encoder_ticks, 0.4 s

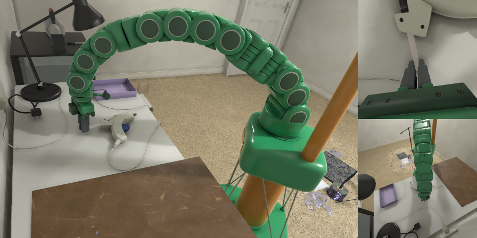R joints -27 22 4 13 -4 21 -38, 772 279 781, 0 0 -100, -85 52 0, 10. Camera 265 943 1388, 18 -82 -54, -94 -30 15
1744,2296,2098,2191,2004,2291,1614,10

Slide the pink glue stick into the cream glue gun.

1753,2287,2100,2205,1996,2281,1609,0
